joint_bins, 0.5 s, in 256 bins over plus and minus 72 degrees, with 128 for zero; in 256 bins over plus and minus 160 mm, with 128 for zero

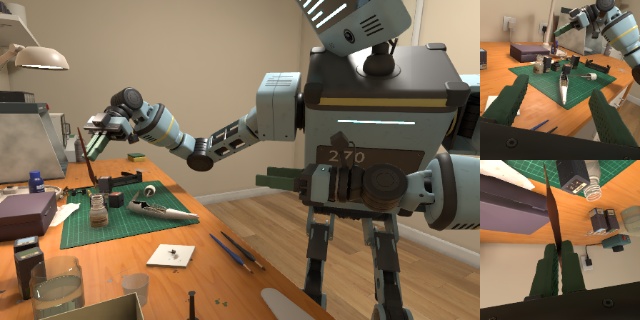R joints 7 53 73 101 81 -86 155, 359 -689 163, 75 0 -66, -1 100 0, 6. L joints 107 12 -93 105 -146 -3 -142, 389 -221 157, -9 -100 0, -100 9 -1, 70. Torso joints 296. Camera 939 -123 298, -94 -27 -19, -28 96 2

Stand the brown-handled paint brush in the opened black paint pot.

128 124 127 129 127 129 127 12 128 128 128 128 128 128 128 162 128
